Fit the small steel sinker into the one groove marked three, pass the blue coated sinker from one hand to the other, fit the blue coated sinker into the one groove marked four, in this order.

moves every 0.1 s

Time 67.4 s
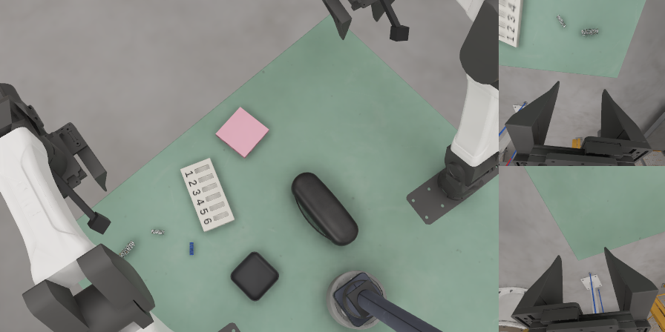C575 R553706373502600497418499443075 L430706290502600499417501444075

L500500500500500500460
L503502499500497500460
L507505497500493500463
L513508494500487501500
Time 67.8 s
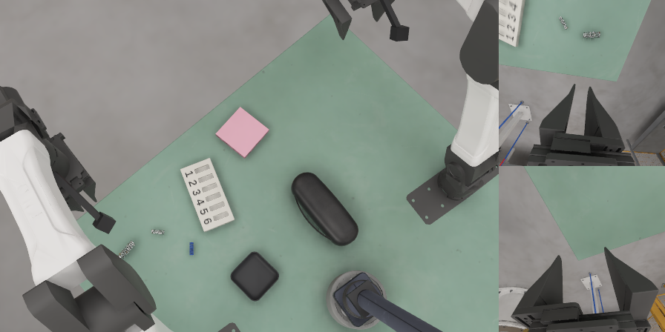C575 R553706373502600497418499443075 L432708290502600498421501439023

L518510493500484501500
L521511494500482501500
L521511494500481502500
L522512493501480502500
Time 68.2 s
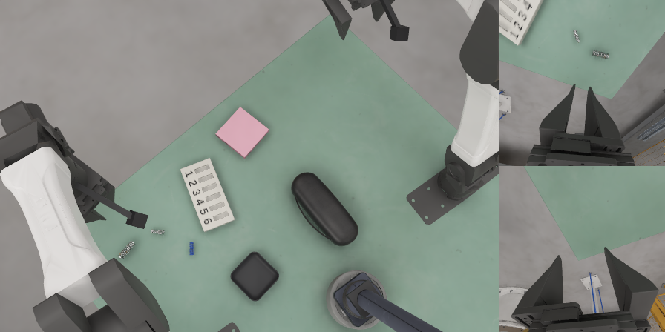C575 R553706373502600497418499442075 L440712287501600499439500421023

L523512493501480501500
L522513492500480501500
L522514492500480502500
L522513492500480502500
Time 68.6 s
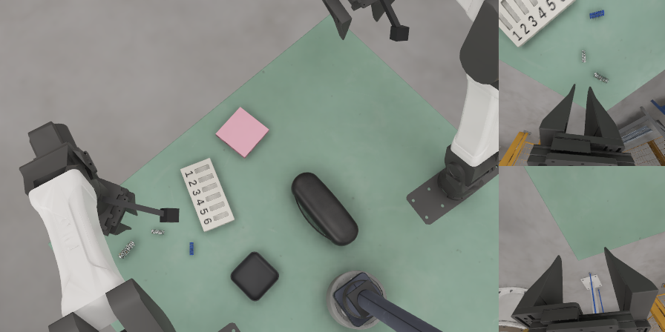C575 R553706373502600497418499442075 L449718284500600499463499407023

L522512493500481501500
L519513494500483501500
L516516494500486501500
L511516496500490501500
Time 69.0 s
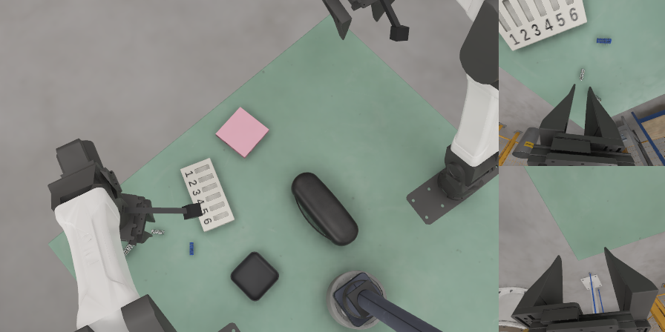C575 R553706373502600497418499443075 L456724281500600499484499401023

L506516497499495501500
L502512499
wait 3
L501502499499500500500
hold
hold
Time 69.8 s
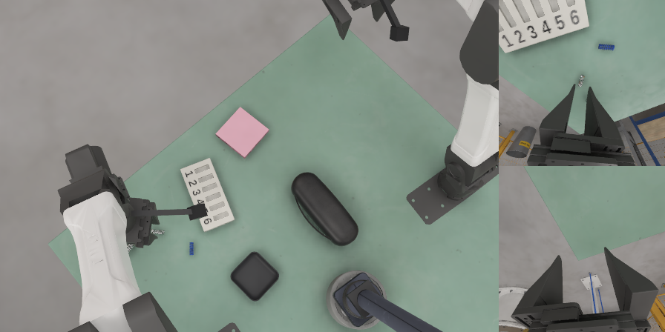C575 R553706373502600497418499443075 L458727281500600498486498401023

L501509499500501500500
L502515499500502499500
L502517499500502498500
L503514500501502498500
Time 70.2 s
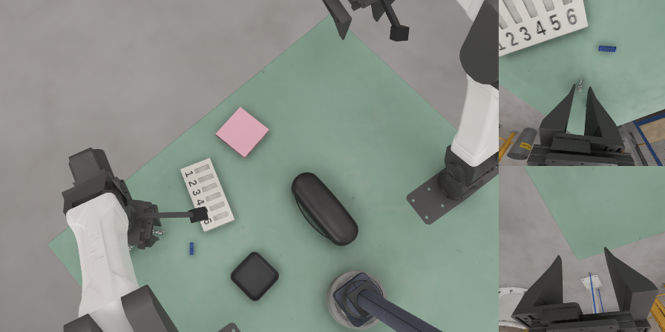C575 R553706373502600497418499443075 L458731281501600499485499401023

L503510500
L502507499500501499500
L500504499500501499500
hold
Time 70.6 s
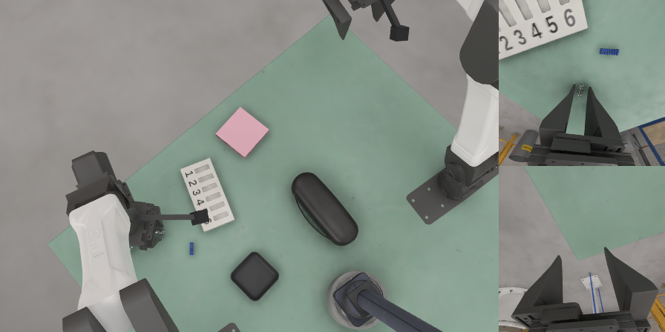C575 R553706373502600497418499442075 L458733281502600500483500401023

hold
hold
hold
L501502500500500499484
hold
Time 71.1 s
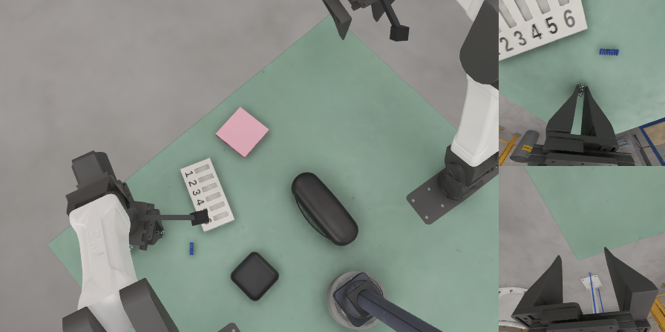C575 R553706373502600497418499443075 L458733281502600500483500401007

hold
L500502499
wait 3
L500489500
L500476501
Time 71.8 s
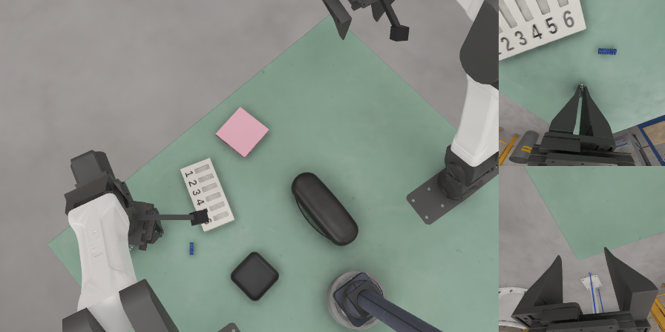C575 R553706373502600497418499443075 L458731281502600499483499401007

L503467506501498500500
L507466511502495501500
L518476517501489501500
L528488523500484500500
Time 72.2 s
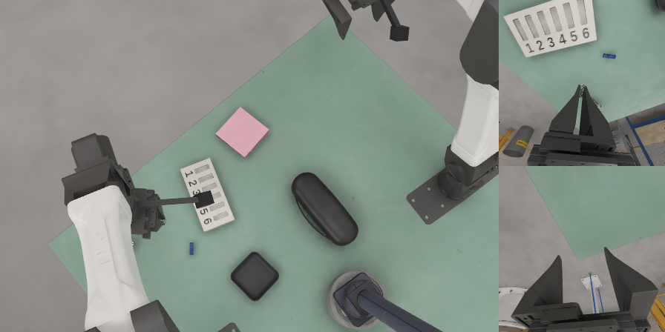C575 R553706373502600497418499442075 L463721286502600500493500400007

L533496526499481500500
L533500528499480500500
L534502529498480500500
L532503527498481500500
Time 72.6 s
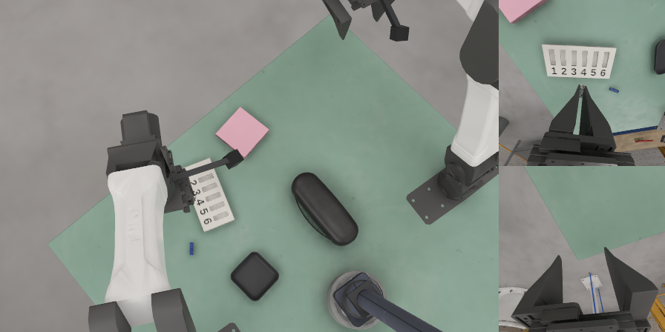C575 R553706373502600497418499443075 L476721296502600499520499402007

L526508523498485500500
L519514517499489500500
L511518510
L505516505500498501500
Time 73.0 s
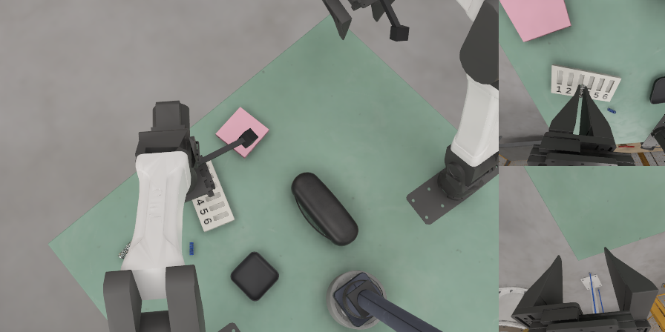C575 R553706373502600497418499443075 L483726302502600499533498406007

L502511501
L501506500
hold
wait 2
L501506500
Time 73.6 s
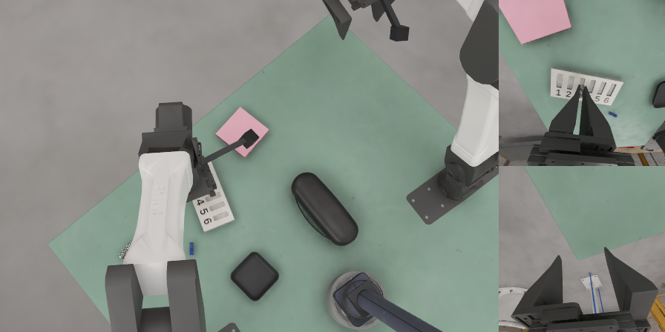C575 R553706373502600497418499443075 L483727303502600499533498406007

L500510500
L500511500
L501509500
L499507500500500501500
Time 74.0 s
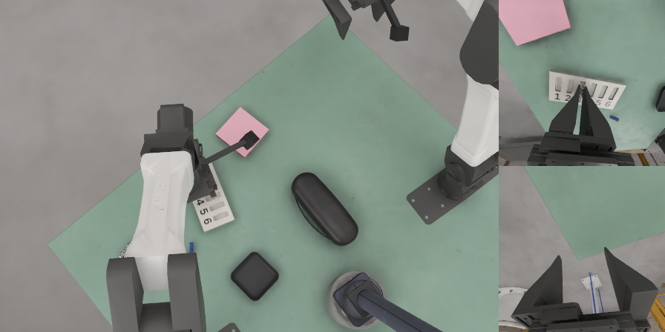C575 R553706373502600497418499443075 L483730303502600499533498406007

L499505500
hold
L500503499
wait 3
L500503499499500500506
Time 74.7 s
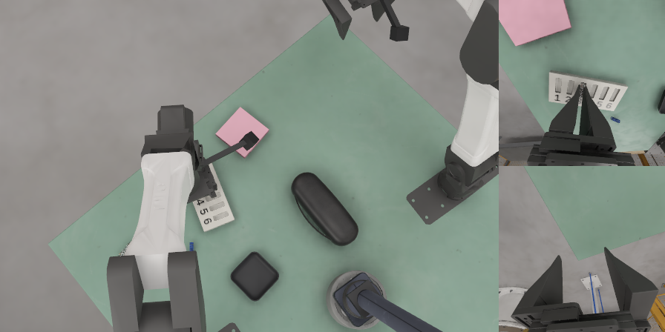C575 R553706373502600497418499443075 L483731303502600499533498406007

hold
hold
hold
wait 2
L500491499500500501500
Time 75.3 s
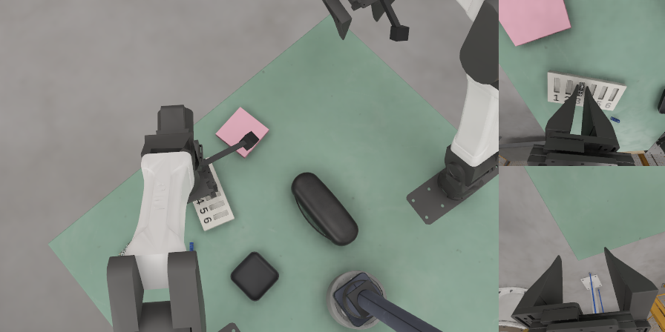C575 R553706373502600497418499443075 L483731303502600499533498406013

L499479497
L497470491501503500500
L495470482502506500525
L490479469502511501500
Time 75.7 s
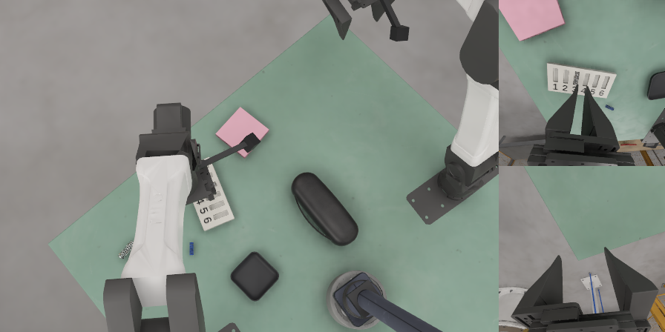C575 R553706373502600497418499443075 L482722299502600499529498404013

L486490457502515500500
L484498448501518500500
L485502447500517500500
L489508458500514500500
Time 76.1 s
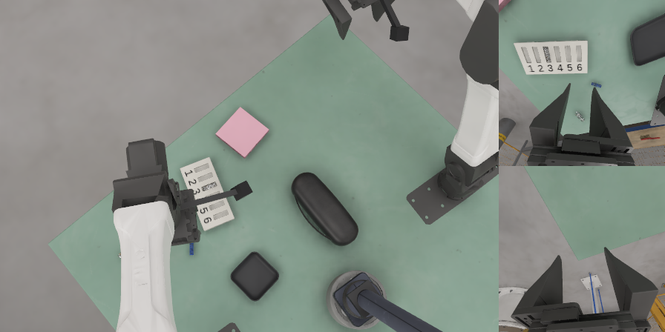C575 R553706373502600497418499443075 L476720281501600501508501400038

L492514470499510500500
L496517484499506500500
L499515493
L500509498
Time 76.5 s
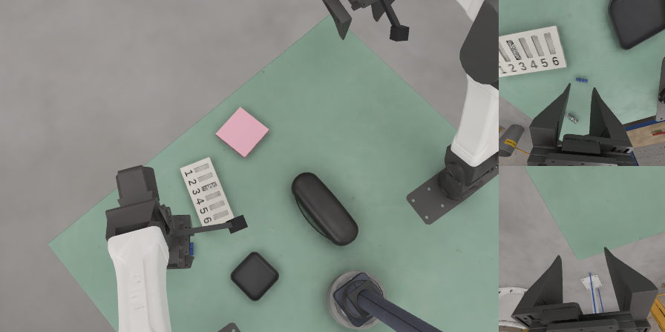C575 R553706373502600497418499443075 L474725273501600500498500400038

hold
hold
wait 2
L498508500499499499500
L498514500
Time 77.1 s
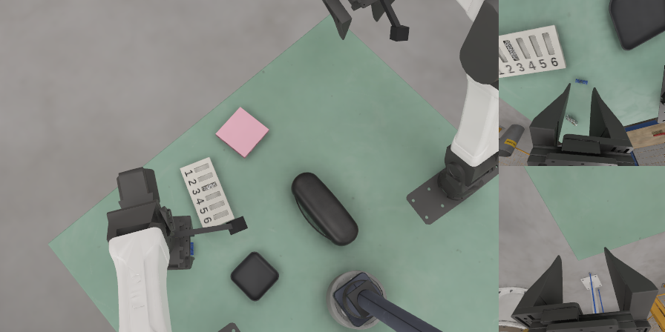C575 R553706373502600497418499443075 L474727273501600500499500400038

L498516499499499500500
L499513499499499500500
L499510500
L499507500
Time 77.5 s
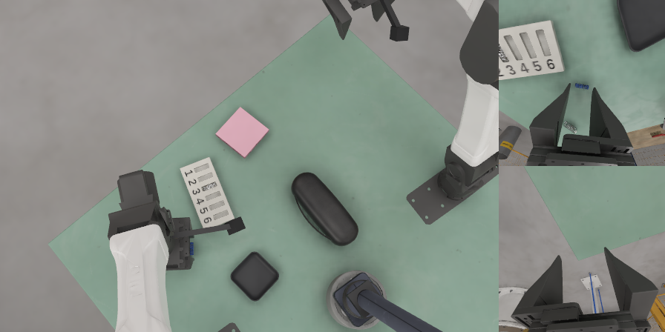C575 R553706373502600497418499443075 L473732273502600499500499400038

hold
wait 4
L501502500
L502501500
hold
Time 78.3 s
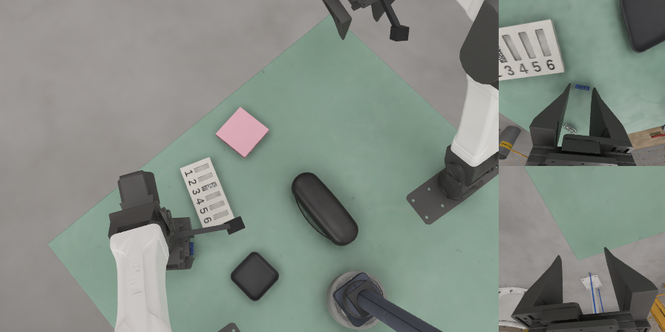C575 R553706373502600497418499443075 L474732274502600499500499400038

L501501499500500500500
hold
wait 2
L501499499
L502499498
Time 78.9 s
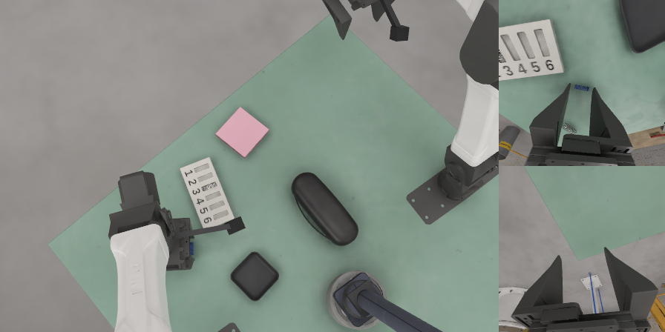C575 R553706373502600497418499443075 L474732273502600498500498400038

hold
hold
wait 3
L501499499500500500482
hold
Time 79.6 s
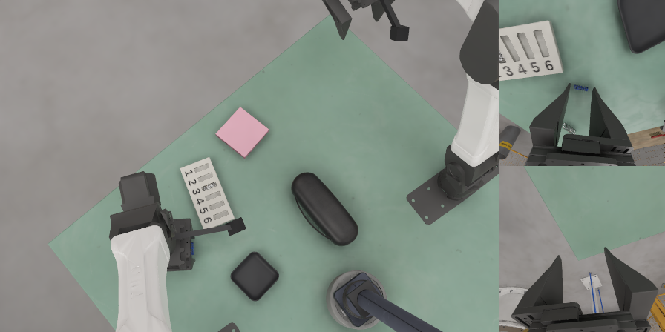C575 R553706373502600497418499443075 L474732273502600499500499400034

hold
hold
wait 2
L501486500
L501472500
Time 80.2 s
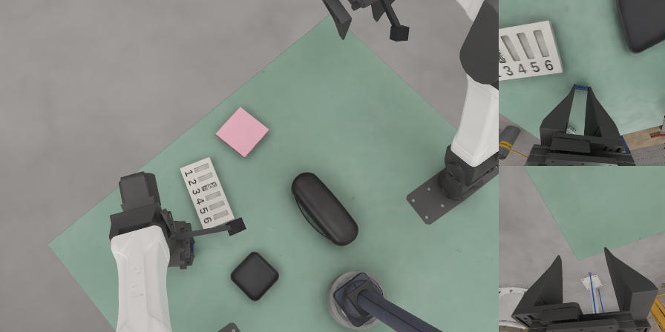C575 R553706373502600497418499443075 L474731273502600498500498400022

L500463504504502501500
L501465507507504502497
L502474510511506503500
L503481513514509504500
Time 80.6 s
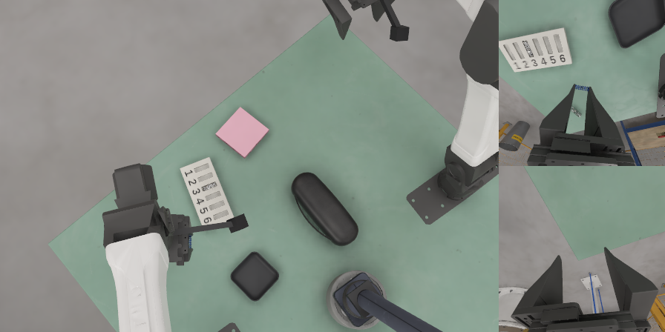C575 R553706373502600497418499443075 L474718275500600507495507400023

L504485514516511505500
L505487515517511505500
L506488514517511504500
L505488513517511505500
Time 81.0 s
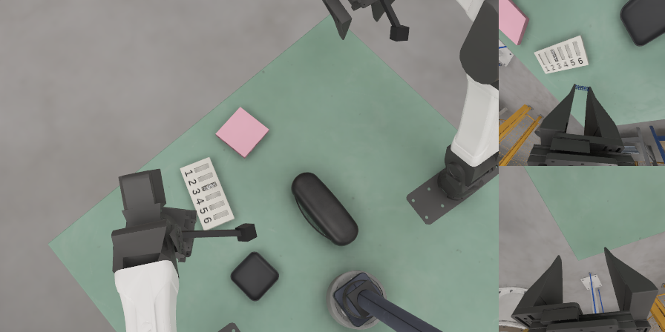C575 R553706373502600497418499443075 L476713281497596529480528406022

L505488513517511505500
L505488513517511505500
L505489513518511504500
R499500499499500500460 L505489514518511504500
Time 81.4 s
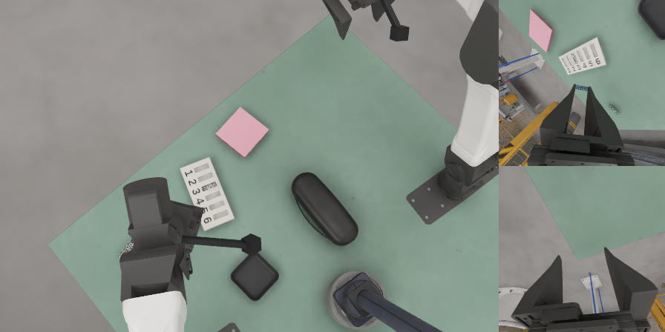C575 R553706373502600497418499443075 L478708286497586552465547419022

R492501491497501503460 L506489514517512505500
R483501482493502505460 L506488515517512505500
R474500472489502508477 L506487514517512505500
R469498466487503510500 L506488514517511504500
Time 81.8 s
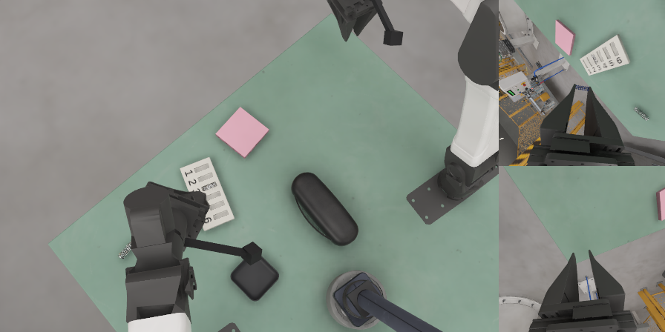C575 R548706367495599489418489444024 L479704292501571570451561438022

R466495462486504511500 L507488514518512505500
R466492460485504510500 L507488513517511505500
R467487461485504511500 L506487513517511505500
R468483462485504511500 L505487513517511504500
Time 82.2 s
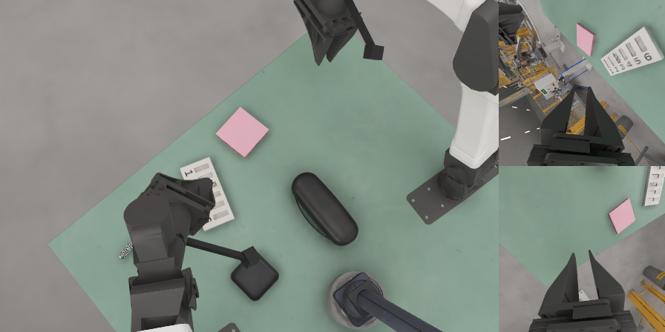C575 R534704353479593470418467453024 L482699298509553584439570462022

R469482462484504511500 L505487513518511504500
R469481463485504510500 L505488512518511505500
R469478465485504510500 L506487512517511505500
R469474469485504511500 L505487512517511505500
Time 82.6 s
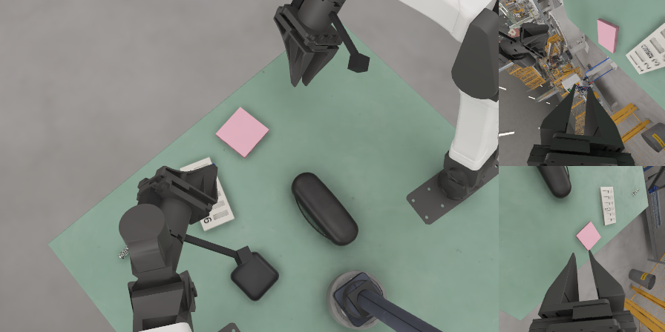C575 R521697339464581453423446466024 L484693303519532593432572489022

R470472473484504511500 L506488512517511505500
R470470477485504511500 L506490511517511505500
R470469481485504511500 L506490512516511505500
R471470484484504510500 L505490512516511505500
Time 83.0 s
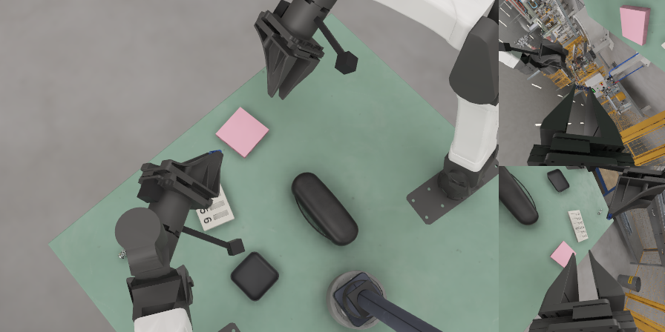C575 R510686330451563440430430484024 L486688308532512594428567516022

R473471488484503510500 L506489511517511505500
R474474490485503509500 L506490510517511505500
R475484488489502507500 L505491509515510504500
R478495484493501504500 L504492508513509504500
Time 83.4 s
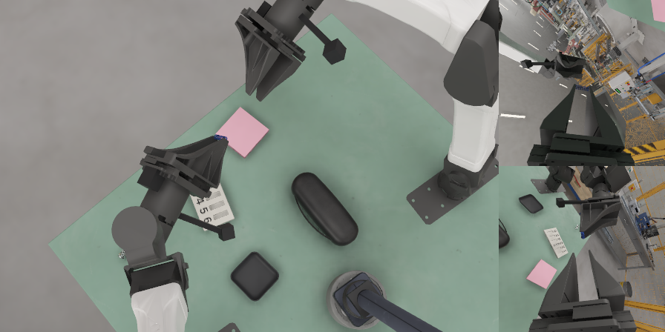C575 R500675325442544432439421501024 L488683312545493589428556541022

R483504482 L503494506510507503500
R489504485 L502495505507505502500
R494500491 L501496503504503501500
R498498496
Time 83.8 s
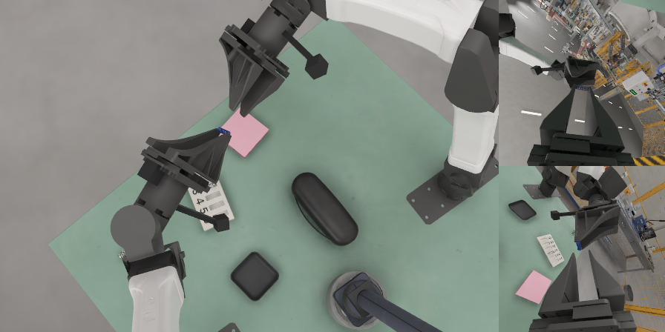C575 R495677320441542430440420503024 L490682314551485585430550551022

R500498498501500501500
hold
hold
R498504496500499500500
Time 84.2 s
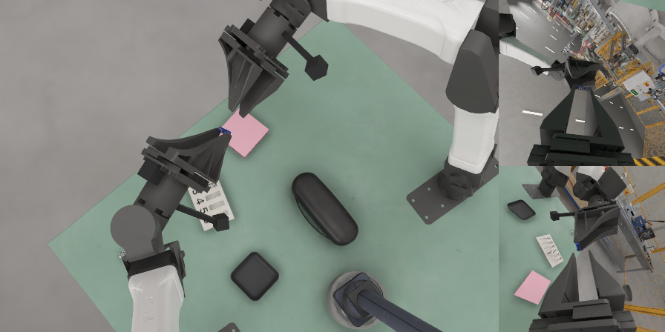C575 R494677320441541431440420503024 L490682314551485585430549551022

R495509494501498500500
R493513492501497500500
R492514492500497500500
R492512492
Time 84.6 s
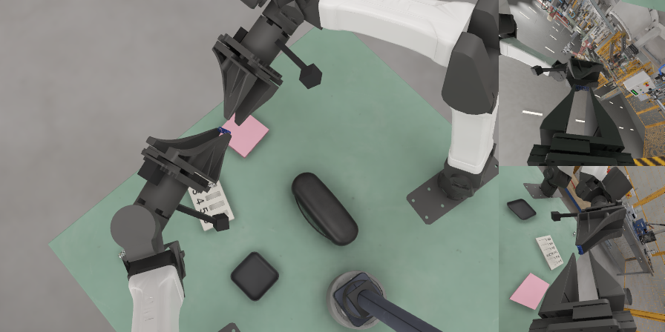C575 R493680317443542429441420501024 L490682314551485585430549551022

R493509492
R495506493
R496505495
R497503497501500500500
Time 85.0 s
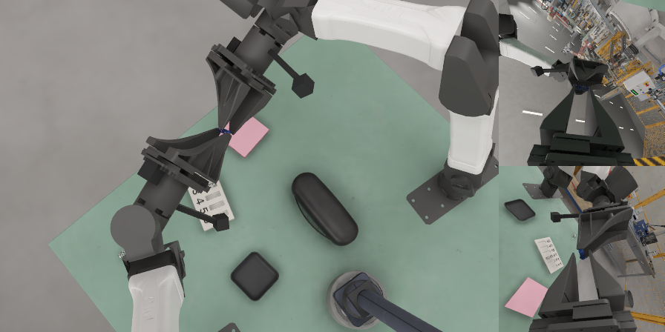C575 R490682314444541428440420500024 L490682314551485585430549551022

hold
hold
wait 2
R500501499500500499483
hold
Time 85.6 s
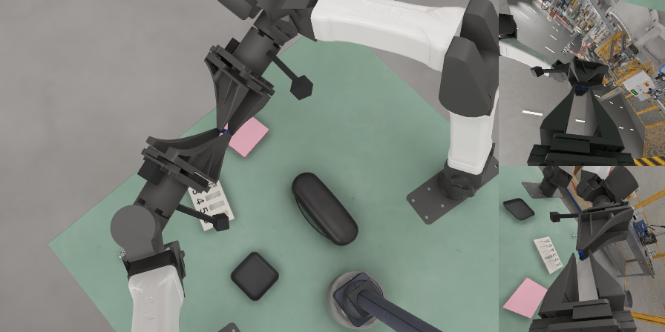C575 R490682314444541428441419500018 L490682314551485585430549551022

hold
hold
hold
hold
L500500500500501500515
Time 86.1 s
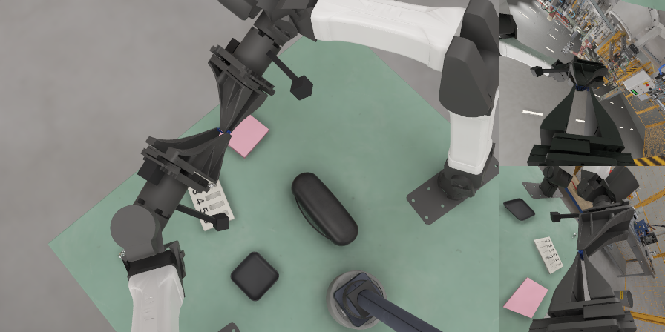C575 R490683314444542429441420500007 L490682314551485585430549551026

hold
L499499501
hold
L496499495
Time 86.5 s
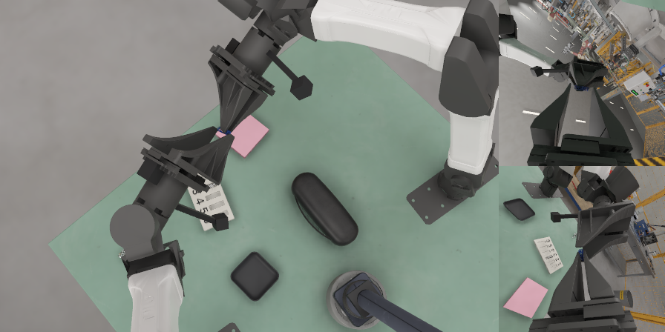C575 R490683314444542429441420500007 L489682314552485584430549552037

L491501484501500500500
L484503476499499501500
L480505473496498502500
R499505497502499500500 L476504478492496503500
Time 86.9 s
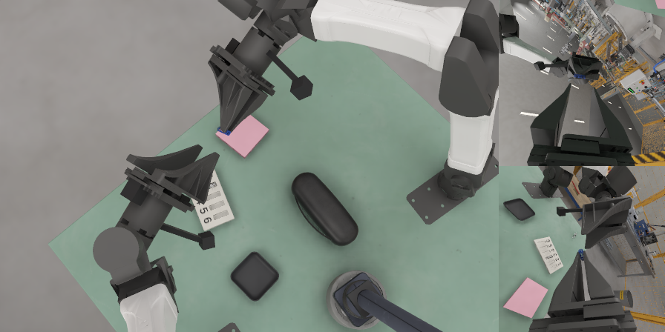C575 R490683314444542429441420500007 L482683306550489586428549548037

R498513493506496501500 L474506486488494503500
R497522488510493501500 L473506492485493504500
R497529484512490501500 L472504495484492504500
R498531483514488502500 L472502495484492505500
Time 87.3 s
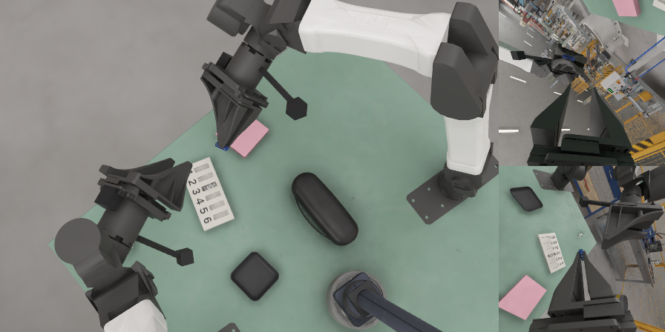C575 R489691309450550429443420483007 L471686303540510591421554529037

R499531484515487502500 L472502495484492505500
R499529486515487503500 L472503495484492505500
R500527488515487503500 L471504495484491505500
R500525490515487503500 L470505495484491505500
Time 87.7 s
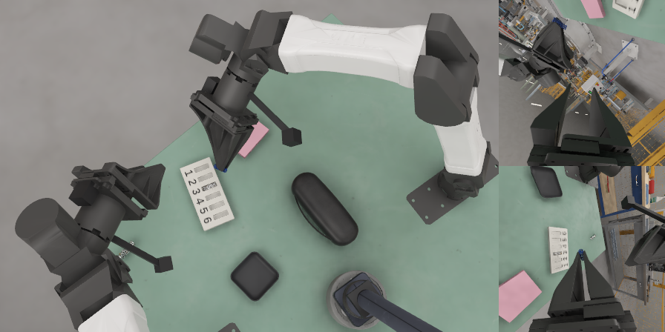C575 R489701304459561433451423460007 L462687301530530590416553511037

R500524492515487503500 L470505495483491505500
R499522493515487504500 L471505495483491505500
R500520495515487504500 L472505494483491505500
R500518496515486503500 L471506494484491504500
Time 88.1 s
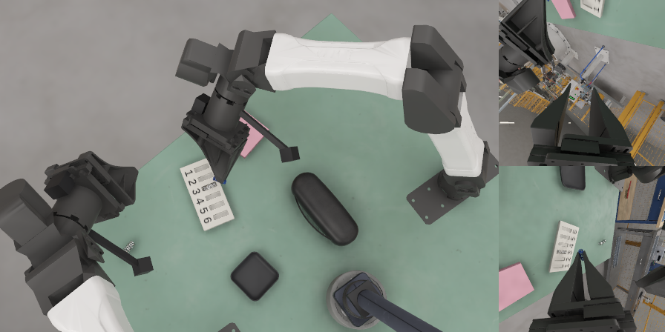C575 R489710301468574441466433434007 L449690299515555582412545486037

R500517497514486503500 L470506494483491504500
R499516497514486503500 L471506494484492505500
R500515498514486503500 L475504495485493505500
R499514499514485503500 L479504495487494504500
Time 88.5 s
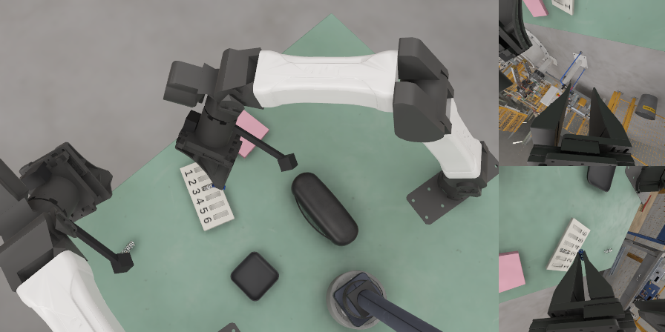C575 R488715300474583451483446418007 L439692297503571570412535468037

R499512500514485503500 L482502496490495502500
R499511500514486503500 L489502497494497501500
R499509500514486503500 L494500499497498501500
R498509500514485503500
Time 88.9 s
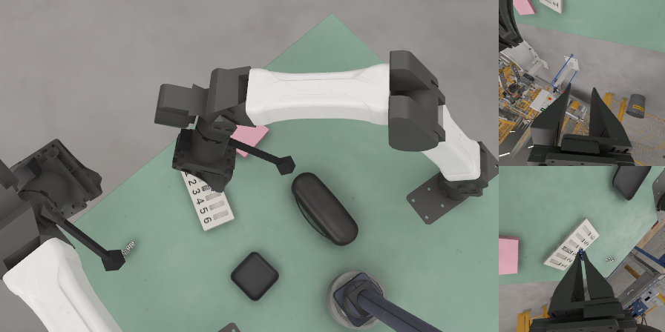C575 R488719300478590461499460408007 L436692297500576565412531463037

R497508501514485503500
R497507500514485502500
R497506500514485502500
R497505499514484502500
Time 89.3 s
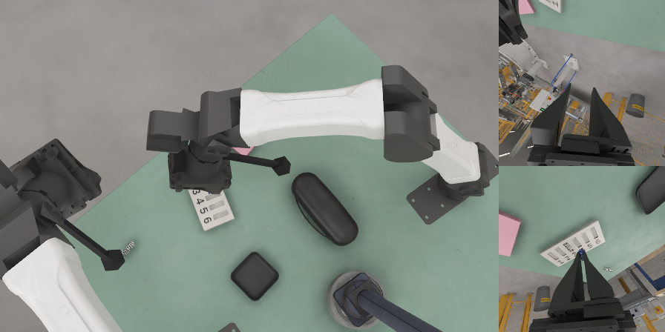C575 R486721301481595477523481404007 L436692296499576565412531463037

R497504499514485501500
R496504498513486501500
R496505498511487501500
R497508498508490501500
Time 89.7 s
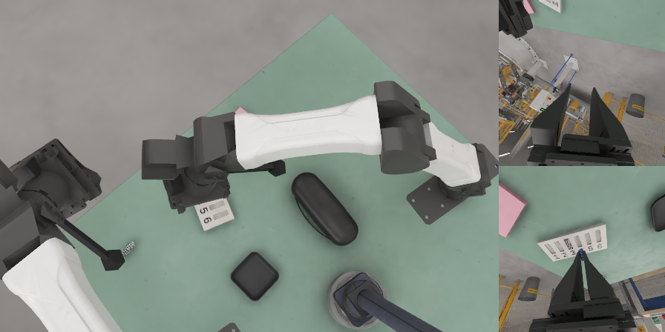C575 R484722300482598489540497409007 L436692297499576565413531463037

R498511499505495500500
R499513499502498500500
hold
hold
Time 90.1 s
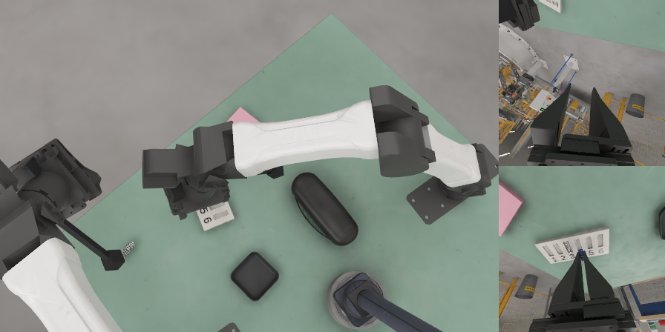C575 R484725300482598491543500410007 L436692296499576565413531463037

hold
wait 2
R500506502500499500500
R500509503500498501500
R500510502500498501500
